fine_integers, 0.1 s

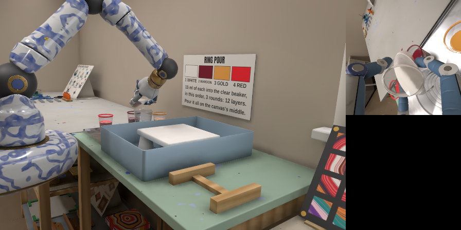R 517 145 146, -1 85 -53, 0 -53 -85, 45, tips 0 -30 146, 27 16 146, -26 15 146. Base. Camera 5 -863 290, 56 81 -18, 83 -56 4
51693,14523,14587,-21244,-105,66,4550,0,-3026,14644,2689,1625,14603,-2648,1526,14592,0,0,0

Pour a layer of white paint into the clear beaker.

51668,14530,14599,-21251,-108,66,3066,0,-2223,14389,1629,934,14229,-1710,962,14240,17,3,5
